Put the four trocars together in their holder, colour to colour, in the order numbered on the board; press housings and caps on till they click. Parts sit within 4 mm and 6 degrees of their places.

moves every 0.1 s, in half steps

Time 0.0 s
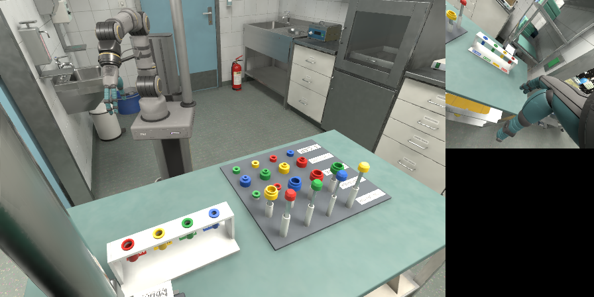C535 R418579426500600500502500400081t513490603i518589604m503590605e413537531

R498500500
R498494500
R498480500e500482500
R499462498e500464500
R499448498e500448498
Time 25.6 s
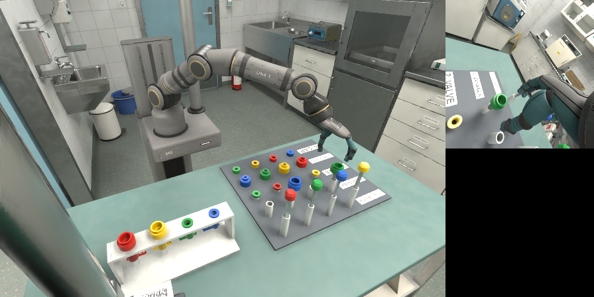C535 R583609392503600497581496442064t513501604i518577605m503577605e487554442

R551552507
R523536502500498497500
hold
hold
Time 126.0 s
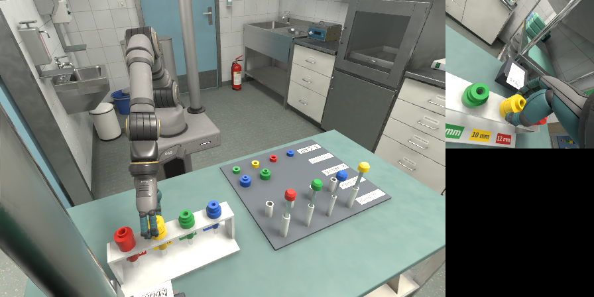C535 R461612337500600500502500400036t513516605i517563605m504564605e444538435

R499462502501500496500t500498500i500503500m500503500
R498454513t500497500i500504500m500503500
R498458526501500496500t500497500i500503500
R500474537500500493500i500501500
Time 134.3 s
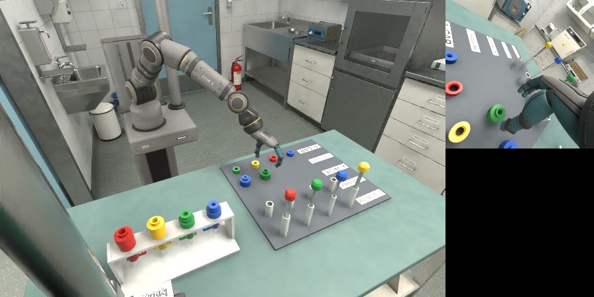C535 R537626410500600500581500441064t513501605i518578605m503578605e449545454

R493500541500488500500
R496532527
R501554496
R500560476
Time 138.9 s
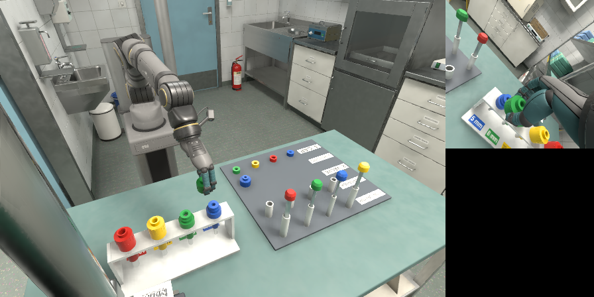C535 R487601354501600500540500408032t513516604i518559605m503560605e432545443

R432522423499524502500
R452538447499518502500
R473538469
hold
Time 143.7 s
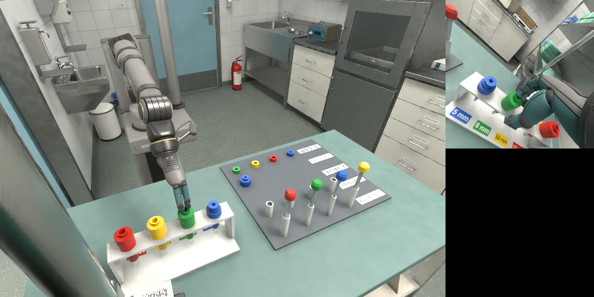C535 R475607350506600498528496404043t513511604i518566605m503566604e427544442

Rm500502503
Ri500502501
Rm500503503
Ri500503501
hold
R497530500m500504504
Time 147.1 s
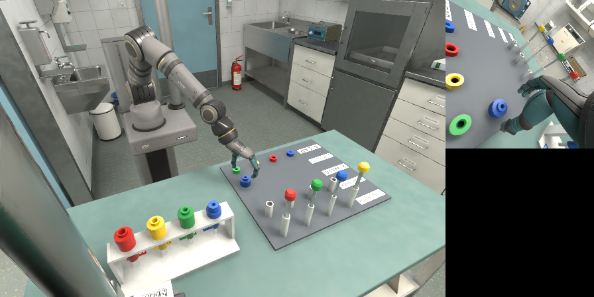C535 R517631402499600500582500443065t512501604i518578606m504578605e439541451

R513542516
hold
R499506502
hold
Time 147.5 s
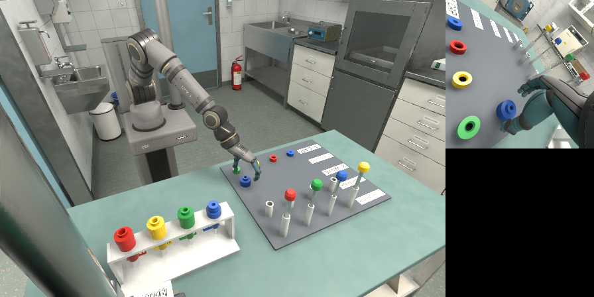C535 R518636404500600500583500444065t512501604i518578606m504578605e441543450

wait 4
R500498497
hold
hold
hold
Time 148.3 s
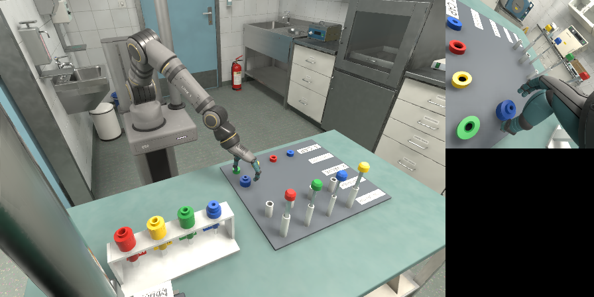C535 R518636404500600500583500444065t512501604i518578606m504578605e441543450

R497526498t500504500i500498500m500497500
R497550498t500509500i500493500m500492500
R498556499t500513500i500489500m500488500
R498538499t500512500i500489500m500488500
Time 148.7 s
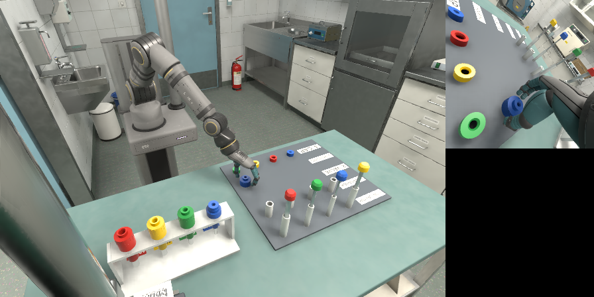C535 R518642403500600500583500444046t512511604i518569606m504569605e444545449

Rt500511500i500489500m500488500
Rt501500500i500499500m500499500
R498502499t500505499i500496499m500498499
Rt501510498i500494498m500498499
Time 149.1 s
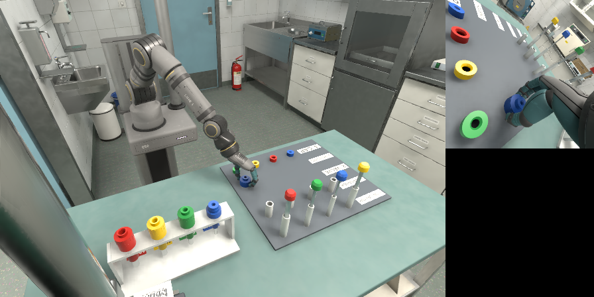C535 R518644403500600500583500444034t513516604i518563605m504563605e445546448

R500500500t501514498i500490498m500495499
Rt501512498i500492499
R498486499t501512498i499491499m500495499
R496466495500502500500
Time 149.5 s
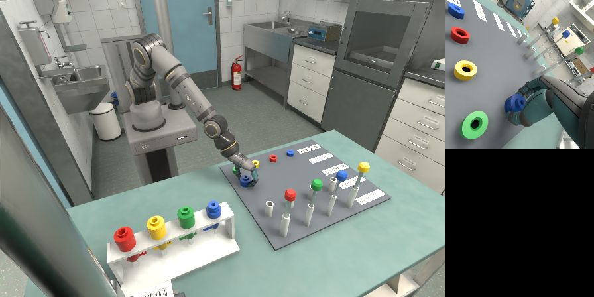C535 R518643403500600500583500444032t513518604i518562605m504562605e445546449

R491440481500506500500
R480418462500514500500
R469404439500522500500e457476506
R460400421500528500500e459480503
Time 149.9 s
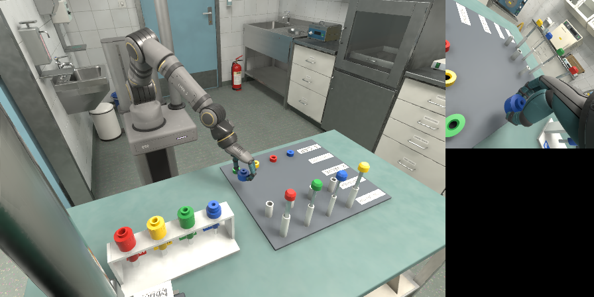C535 R515630397500600500578500437032t513517604i517562605m504562605e440542450

R454404409500530500500
R453408403500530500500
R451410399500530500500
R451412397500530500500
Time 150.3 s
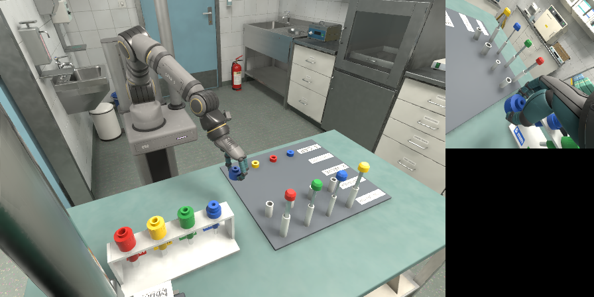C535 R507615381500600500566500425032t513517604i517562605m504562605e434540449

R450418394500530500500
R448426390500532500500
R447446387500532500500
R446472386500534500500
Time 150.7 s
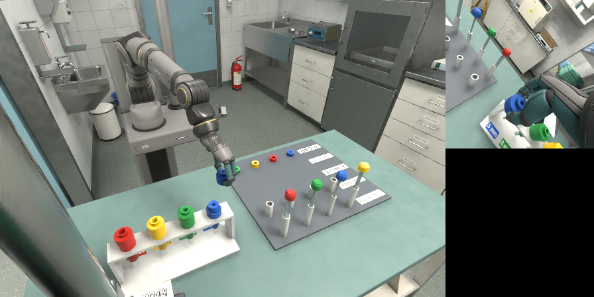C535 R499603363500600501551501414032t513517604i517562605m504562605e434544445

R452502402499530502500
R465526429497524500500
R480532459497514500500
R491522481498508499500
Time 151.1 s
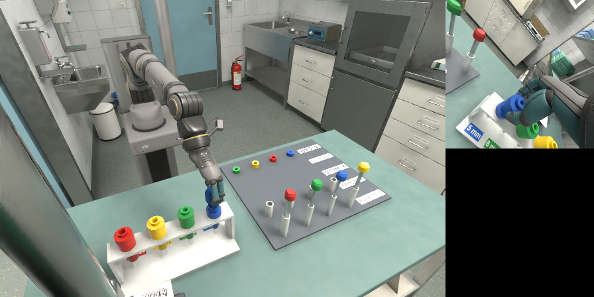C535 R493607351500600500540500408032t513517604i517562605m504562605e436551439

hold
hold
hold
R500506497
R498514496
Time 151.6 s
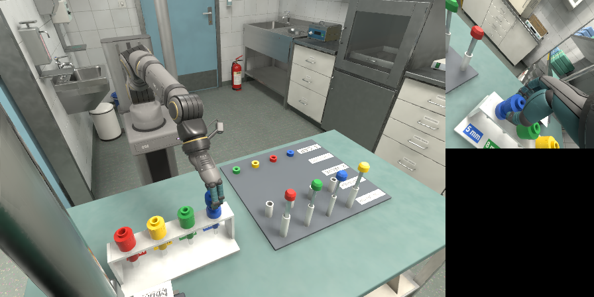C535 R493608351500600500539500408032t513517604i517562605m504562605e437552438

R498522496
R497526498t500513497i500492498
R498526499
R500524500
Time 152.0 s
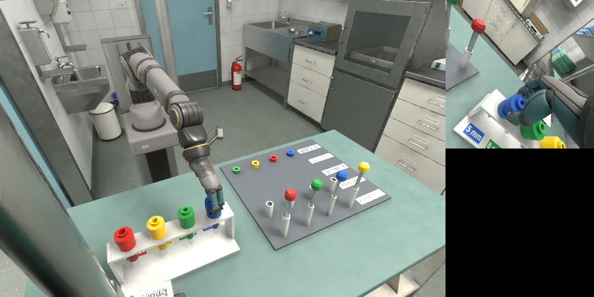C535 R493612350500600500539500408032t513518604i518562605m504562605e437553438

hold
hold
hold
Rt500509498i500494499m500497499
R498500499t500503500i500498500m500499500
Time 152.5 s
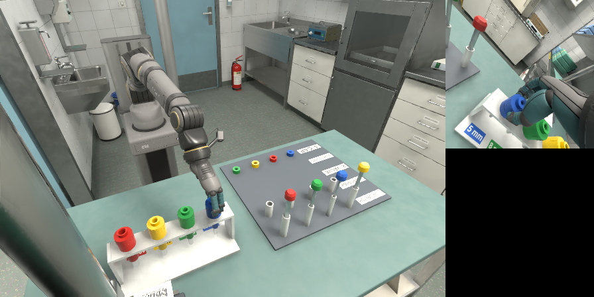C535 R493613350500600500539500408032t512517604i518562605m504562605e437553438

R498498499t500499500i500501500m500501500
R498494499t500499500i500501500m500501500
R498476499501500498500t500499500i500502500m500502500
R497460500t500498500i500502500m500503500
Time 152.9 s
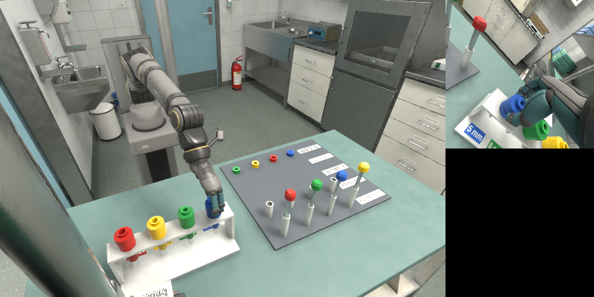C535 R493612350500600500539500408036t512515604i518564605m504563605e437553438

R494452513501500496500t500497500i500503500m500503500
R489458526502500494500t500497500
R485474536502500494500
R485488536503500495500m500501500
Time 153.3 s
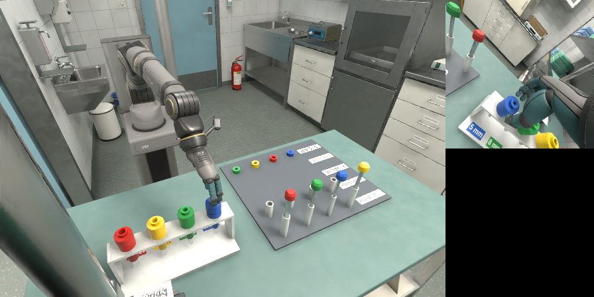C535 R492605353503600501539500408041t512513604i518566605m504566605e434548441

R487498525502500497500t501499500
hold
hold
hold
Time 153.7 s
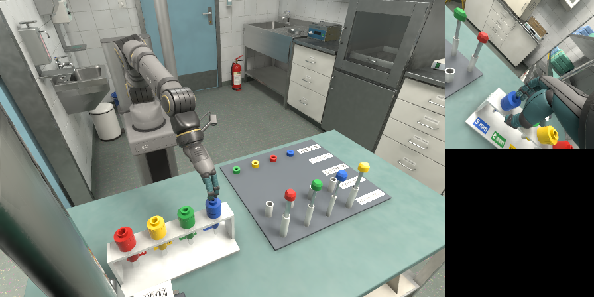C535 R491605357504600502539500408042t513512604i518566605m503567605e432545443

hold
R500504500
R500508500
R500516500
R498522499
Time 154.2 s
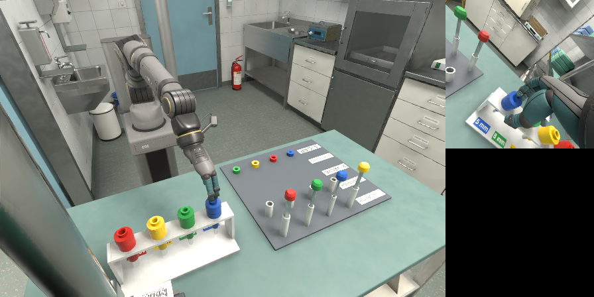C535 R491606357504600501539499408042t513512604i518566605m503566605e433545443

R497528500
R497534500
R497540500i500501500
R497544500m500501502
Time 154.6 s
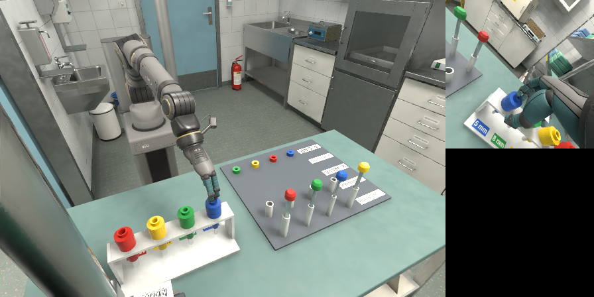C535 R491607357506600498539496408042t513512604i518566605m504566604e433545443

R497544500i499501501
Ri499501501m500502503
R497542500i499502501
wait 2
R497520500i499503501m500503504
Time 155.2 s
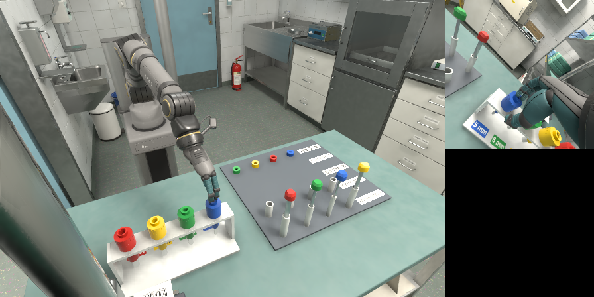C535 R491607356507600497539495408042t513512604i518566605m503566604e433545443

R497500500m500504504
R497496500i499503501m500504504
hold
Ri501499500
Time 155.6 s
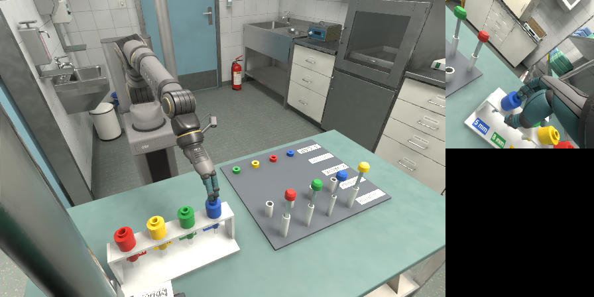C535 R491606357505600500539498408044t513512604i517569606m503567607e432545443

Rm500504501
hold
hold
R500500500t500495500i500504500m500508500
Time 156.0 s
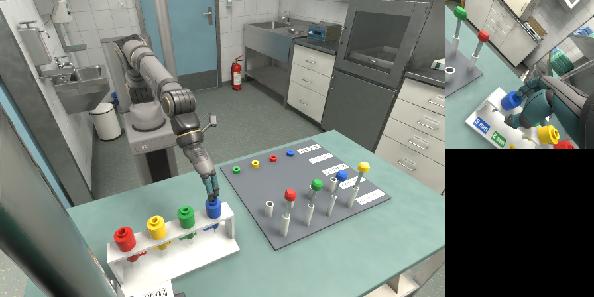C535 R490606357505600501539499408044t513512604i518568606m503568607e433545443

R500494500m500508499
R500484500m500508499
R504470505500498500500m500502499
R516458526499492502500m500497499
